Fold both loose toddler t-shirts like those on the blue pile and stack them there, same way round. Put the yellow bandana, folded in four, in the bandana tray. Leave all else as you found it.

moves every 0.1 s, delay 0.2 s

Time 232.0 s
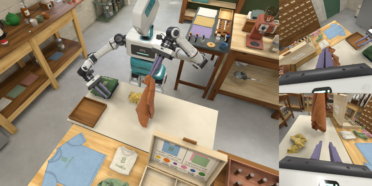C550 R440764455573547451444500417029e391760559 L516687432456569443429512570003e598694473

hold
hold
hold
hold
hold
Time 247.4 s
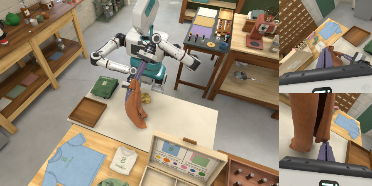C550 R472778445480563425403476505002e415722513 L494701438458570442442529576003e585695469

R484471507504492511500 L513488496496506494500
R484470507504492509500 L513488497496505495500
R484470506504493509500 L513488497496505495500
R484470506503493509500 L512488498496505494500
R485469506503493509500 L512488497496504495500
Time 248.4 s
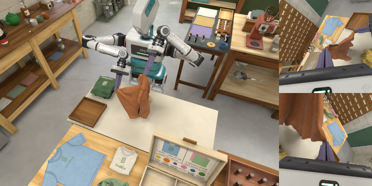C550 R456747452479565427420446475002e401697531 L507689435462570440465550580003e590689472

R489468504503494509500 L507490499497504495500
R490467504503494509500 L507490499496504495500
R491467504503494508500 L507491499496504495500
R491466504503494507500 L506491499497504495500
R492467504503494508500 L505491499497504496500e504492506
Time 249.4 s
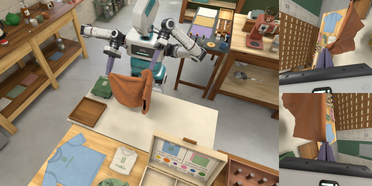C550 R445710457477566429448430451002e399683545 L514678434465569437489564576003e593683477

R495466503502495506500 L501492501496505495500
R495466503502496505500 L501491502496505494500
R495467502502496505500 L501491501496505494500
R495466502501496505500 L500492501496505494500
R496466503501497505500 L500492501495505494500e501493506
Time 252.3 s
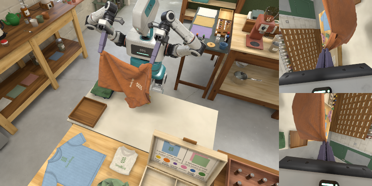C550 R440668460475567430478426437002e411667548 L515668436467566433522575563003e592675482

R497510505 L505487502
R496511505 L506486502e501491508
R496511505 L506487502e503490511
R498509505 L505489502e502492509
R499507503 L503492501
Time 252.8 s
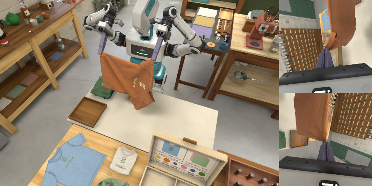C550 R438673462475567430478425437002e407669550 L518662437467567433522574563003e591672484

R499504501
L501499500
hold
hold
hold
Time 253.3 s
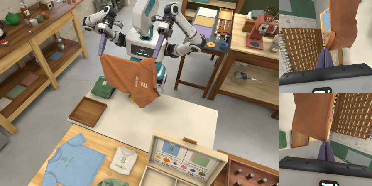C550 R437676464475567430478426437002e405671551 L519659437467566433522574563003e592670487

hold
hold
hold
hold
hold
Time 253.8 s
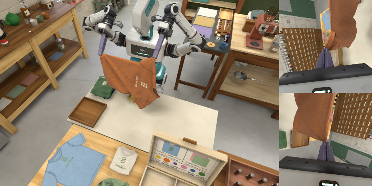C550 R437675464475567430478426437002e405671551 L519659437467566433522575563003e592670487

hold
hold
hold
hold
hold
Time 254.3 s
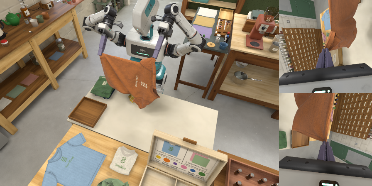C550 R437675464475567430478426437002e405671551 L519659437467566433522575563003e592670487

hold
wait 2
B500500503
B500500509
B499500516
B499500522
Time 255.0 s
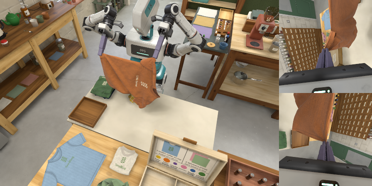C550 R438675463476567430478426437002e405671551 L520659437468566433521575563003e592670487

L501500500 B499500528
L501500500 B499500533
R501500500 B499500539
R501499500 B499500545
B499500551
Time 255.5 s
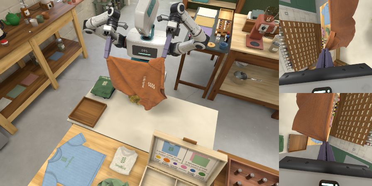C550 R448675457482567428484426435002e408671541 L532659438474566430516575565003e599670495

L501500500 B498500555
R501500500 B498500560
B498500564
B498500568
B498500571
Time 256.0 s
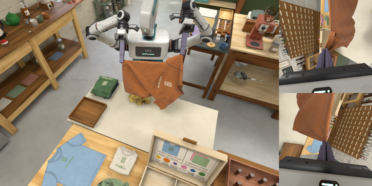C550 R472675446496567426497426433002e416671521 L558659445488566426503575567003e613670513

R500500500 B498500575
B497499578
B497499580
L500499501 B498500581
B498500583
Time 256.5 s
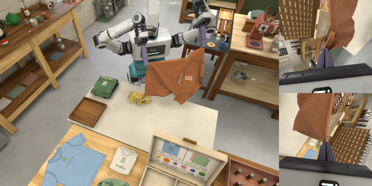C550 R513675440519567428517426435002e434671496 L595659465511566426482575564003e626670543

R501500500500499500500 B497500584
L500500501 B497500584
B498500584
B498500584
B497500583
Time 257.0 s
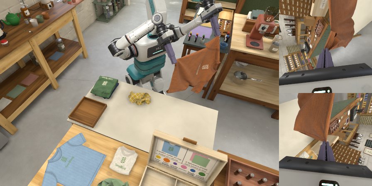C550 R555675447541567438537426444002e462671475 L625659496534566433463575555003e629670580

B497500581
B498499578
B498499576
B498500574
L500500500 B498500570
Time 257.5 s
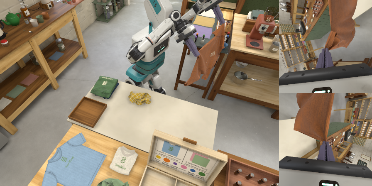C550 R588675464557567452551426457002e495671464 L641659531551566445449575543003e621670616

B498500566
R499500499 B498500562
B498500558
B498500553
B499500548
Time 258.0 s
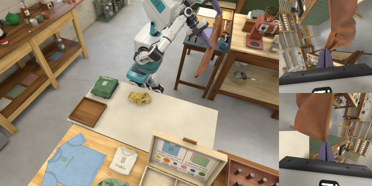C550 R616675489568567470561426473002e524671463 L648659568564566462439575527003e606670643

L500500499 B499500543
B499500537
R499500499 B499500531
B499500525
B499500519
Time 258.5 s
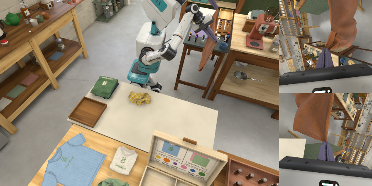C550 R628675507572567482565426484002e543671467 L647659591570566473435575516003e592670658

L500500499 B500500513
R500500499500501500500 B500500506
R500500499 B503500501
B510500500
B520500500
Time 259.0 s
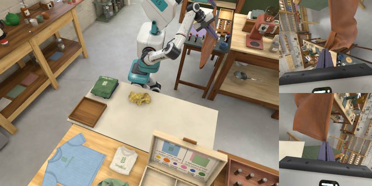C550 R631675513573567485566426487002e549671469 L646659598571566477435575513003e586670663

B530500500
B539500500
B547500500
B554500500
B559500500
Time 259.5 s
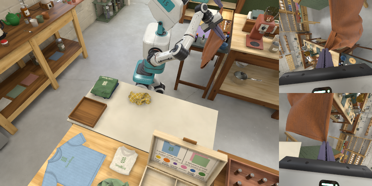C550 R646675510573567485565426487002e561671467 L660659595571566477435575513003e599670660

B563500500
B566500500
B568500500
B568500500
B566500500
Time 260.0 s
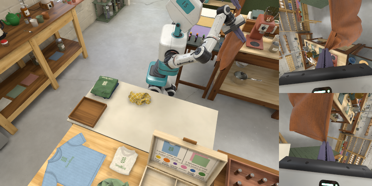C550 R675675504573567485566426487002e594671460 L690659589571566477435575513003e631670654

B562500500
L499499500 B557500500
B551500500
B544500500
B537500500
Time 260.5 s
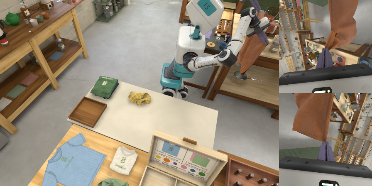C550 R713675497573567485566426487002e628671453 L728659581571567477434574513003e666670647

B528500500
B518500500
B508500500
B501500497
B499500493
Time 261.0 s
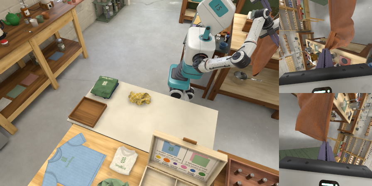C550 R729676494573567485566426487002e646671450 L744659578571567477434574513003e684670643

B500500487
B501500480
L501500499 B501500474
R499500499 B501500469
L499500499 B502500463
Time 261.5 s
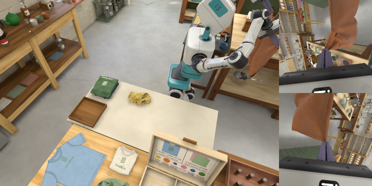C550 R726675489572567482565426484002e643671449 L744659573570566474435575515003e687670640

B502500457
R500500499 L501500499500501500500 B502500452
B501500448
B501500443
L499500500 B502500438
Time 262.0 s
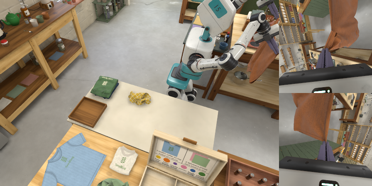C550 R715675473569567472562426475002e627671445 L746659553565566464438574525003e699670628

B502500434
B502500431
B502500428
R499500500 B502500424
B502499422
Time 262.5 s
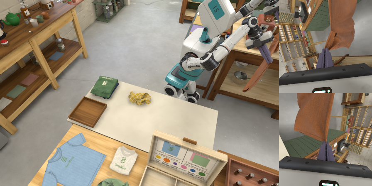C550 R690675448559567455553426459002e600671444 L741659517553566447447574541003e715670604

B503499420
L499500499 B503500418
B502500416
B502500416
B502500416
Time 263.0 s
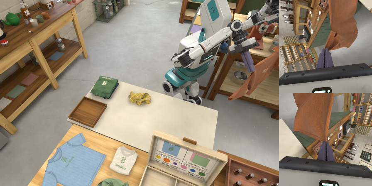C550 R658675430544567440540426446002e568671452 L726659482537567435460574554003e725670571

B503500416
R500500500 B503500416
B502500417
B502500419
B502500421
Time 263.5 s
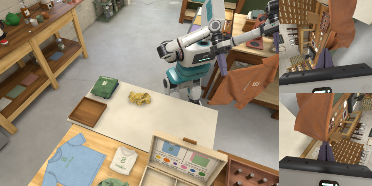C550 R612676421521567429519426436002e538671471 L694659447512567426481574564003e725670533

B502500423
B502499425
B503499428
L500499501 B502500432
B502500436
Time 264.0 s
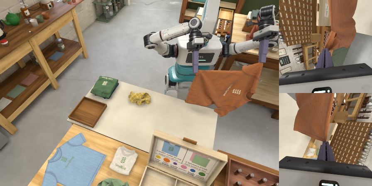C550 R577675425501567426501426433002e516671496 L662659428492567426499574567003e713670500

B502500440
B502500444
R500500499 B501500449
L501500500 B501500454
B501500459
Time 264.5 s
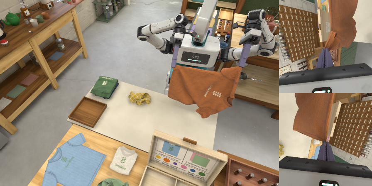C550 R545675438482567428484426435002e505671520 L628659419473566430516574565003e698670477

B501500465
B501500471
R501500500 L501500500 B501500476
B501500482
R501500499 L501500500 B500500489
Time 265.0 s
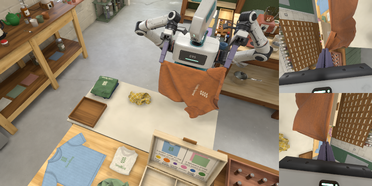C550 R529675448472567431475426438002e502671536 L610659418464566435525575562003e686670465

B500500495
hold
hold
hold
hold
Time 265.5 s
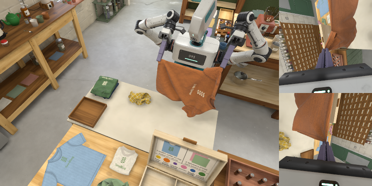C550 R527675451470567432473426439002e501671540 L606659418462566436527575561003e682670462

hold
hold
hold
hold
hold
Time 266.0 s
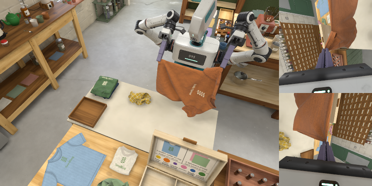C550 R527675450470567432473426439002e501671540 L606659418462566436527575561003e682670462

hold
hold
R505502505501500500500 L505502505501500499500
R511505511502500499500 L511504511502500499500e510498505
R518507517504499498500 L518506518503499499500e517497509
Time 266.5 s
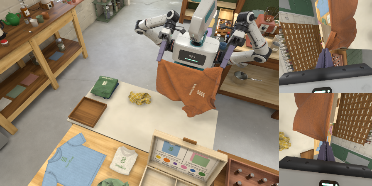C550 R527676451470567432473426439002e501671540 L606659418462567436527574561003e682670462

R522509521505499498500 L523508522505499498500e518498510
R523511524506499498500e504494506 L524510524506499497500e519497512
R522512524506499497500e504491512 L522511525506499497500e518498511
R520512526506499497500e503492512 L521512526506498497500e514500508
R519513527506499497500 L519512527507499497500
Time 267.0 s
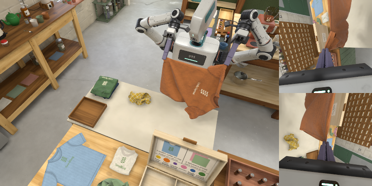C550 R537680461473573437472432433002e503669542 L617664429465572441528569567003e691669467

R516514527506499497500 L516513528507499497500
R514514528506499497500 L515513529506499497500
R513514530506500497500 L513513530505500497500
R513514530506500498500 L513514530505500498500e511501507
R512516529506500498500 L512515529506500498500e513501509
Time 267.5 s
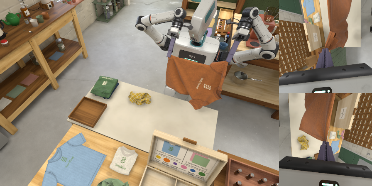C550 R546688476478580445470440426002e503667546 L626671444470580448530560574003e698670470

R509513522505500498500 L511515526506500498500e511501509
R504507511 L506510516504500498500e506500505
L502504505
hold
hold
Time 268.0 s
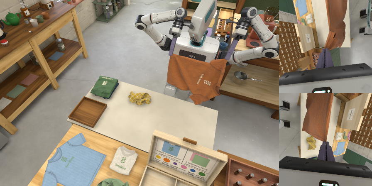C550 R551694488480585450468447422002e502667549 L631677457472585454531553579003e703671474

hold
hold
hold
hold
hold
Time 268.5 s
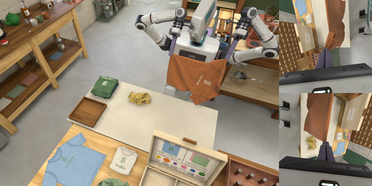C550 R551694487480585451468447421002e502667549 L631677457473585455531552579003e703671474

hold
hold
hold
hold
hold
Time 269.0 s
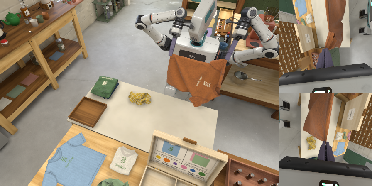C550 R551694487480585451468447421002e502667549 L631677457473585455532552579003e703671474

hold
hold
hold
hold
hold
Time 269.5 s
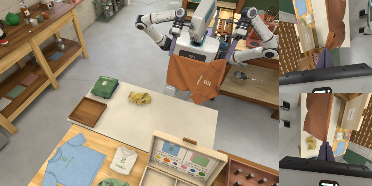C550 R551694487480585451468447421002e502667549 L631677457473585455532552579003e703671474

hold
hold
hold
hold
hold
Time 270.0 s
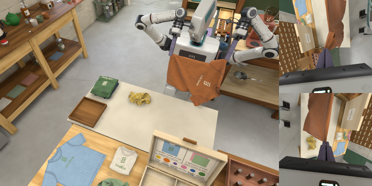C550 R551694487480585451468447421002e502667549 L631677457473585455532552579003e703671474

hold
hold
hold
hold
hold
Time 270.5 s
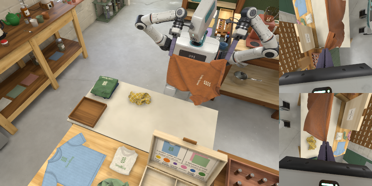C550 R551694487480585451468447421002e502667549 L631677457473585455532552579003e703671474

hold
hold
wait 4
R500507499 L499506497
R499514496 L497513494
R496521490 L495519487
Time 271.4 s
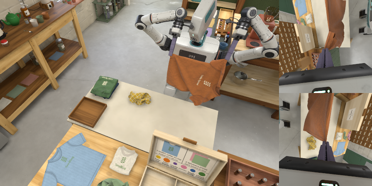C550 R551694487480585451468447421002e502667549 L631677457473585455532552579003e703671474

R493525485501500499500e492510496 L492523481500501500500
R491523480 L491523477
R490520476501499500500 L490520475501500500500
R490519475501499500500 L490519475
R490520474 L489519475e499508492
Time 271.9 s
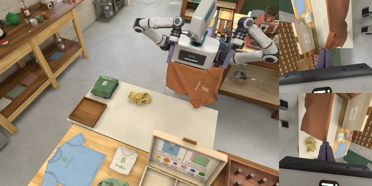C550 R548704481481585451468448421002e498671547 L628688449472585455532552579003e705676469

R490521475500500499500 L490520476500500500500e500507493
R490522477 L491522477
R490523478501500500500 L491524477
R491523478 L491524477501500500500
R492524478 L491524478
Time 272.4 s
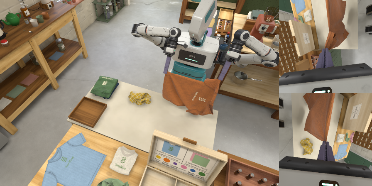C550 R542717466482586453468449420002e495678540 L622700434473586456532551580003e704681464

R491524479 L491524479
R491524479e498510492 L491524479500500500500
R491525479500500499500e499509492 L491524479
R492525479e498511490 L491525479
R491525479500500500500 L492525479
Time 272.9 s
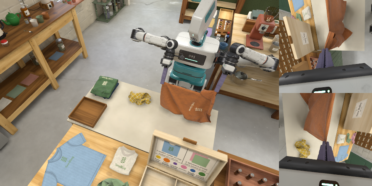C550 R537731454481587454468450419002e494684534 L617714422473586457532550580003e703687459

R491525479 L492525479
R492525480 L492525479500500500500
R492525480 L492526480
R492526480 L491526480e495507494
R492526480 L492526480e494505495
